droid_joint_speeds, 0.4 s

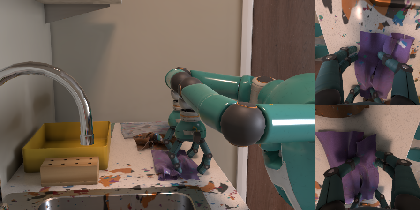R joints 113 53 -68 114 99 -94 -94, 423 -65 17, -1 0 -100, -100 -1 1, 36, tips 0 -26 144, 12 26 146, -12 26 146. L joints 110 57 -65 116 -81 95 85, 426 87 17, 0 0 -100, 100 0 0, 48, tips 0 34 146, 12 -32 147, -12 -30 146. Torso joints 393. Base. Camera 637 1159 412, -11 -98 -18, -99 11 -1

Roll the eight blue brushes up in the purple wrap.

[0.00, 0.00, 0.00, 0.00, 0.00, 0.00, 0.00, 0.65, 0.000, -0.015, 0.003, 0.000, 0.017, 0.003, 0.000, 0.015, 0.003, 0.00, 0.00, 0.00, 0.00, 0.00, 0.00, 0.00, 0.71, 0.000, -0.025, -0.004, 0.000, 0.018, -0.003, 0.000, 0.023, -0.006, 0.000, 0.000, 0.000, 0.000]
